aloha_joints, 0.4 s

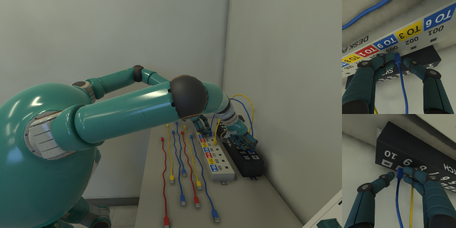R joints 133 57 -109 85 76 -54 -37, 724 -182 101, 59 -8 -81, -16 97 -21, 18, tips 0 -18 146, 12 17 146, -12 18 147. L joints 125 57 -99 94 -109 45 122, 681 79 69, 56 -24 -79, 63 74 23, 19, tips 0 18 146, 12 -17 146, -12 -18 147. Torso joints 355. Base. Camera 226 -723 479, 29 90 -33, 95 -31 -1
[2.182, 0.998, -1.733, 1.638, -1.898, 0.780, 2.136, 0.15, 0.000, 0.018, 0.146, 0.012, -0.017, 0.146, -0.012, -0.018, 0.147, 2.326, 0.995, -1.901, 1.482, 1.320, -0.949, -0.649, 0.14, 0.000, -0.018, 0.146, 0.012, 0.017, 0.146, -0.012, 0.018, 0.147, 0.355, 0.000, 0.000, 0.000]

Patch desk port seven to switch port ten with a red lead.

[2.301, 1.059, -1.724, 1.724, -1.699, 0.971, 1.879, 0.14, 0.000, 0.018, 0.146, 0.012, -0.017, 0.147, -0.012, -0.018, 0.146, 2.446, 1.080, -1.870, 1.623, 1.407, -1.077, -0.694, 0.14, 0.000, -0.018, 0.146, 0.012, 0.017, 0.146, -0.012, 0.017, 0.147, 0.355, 0.000, 0.000, 0.000]
